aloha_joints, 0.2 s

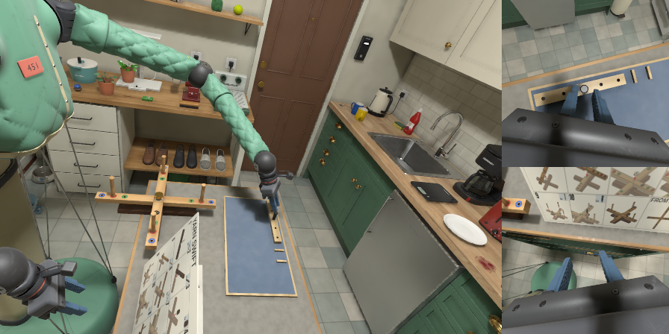R joints -49 37 22 141 -135 61 -10, 365 -416 136, 48 22 -85, 42 -91 0, 50. L joints 72 26 -98 78 -123 49 41, 940 39 98, 43 -19 -89, -40 -92 0, 26. Torso joints 928. Camera 613 -803 872, 17 81 -57, 98 -6 21
[1.248, 0.453, -1.702, 1.356, -2.143, 0.851, 0.724, 0.24, -0.860, 0.643, 0.380, 2.465, -2.359, 1.069, -0.168, 0.46, 0.928]

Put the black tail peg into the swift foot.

[1.243, 0.450, -1.702, 1.350, -2.152, 0.844, 0.727, 0.24, -0.860, 0.643, 0.380, 2.466, -2.359, 1.069, -0.168, 0.46, 0.928]
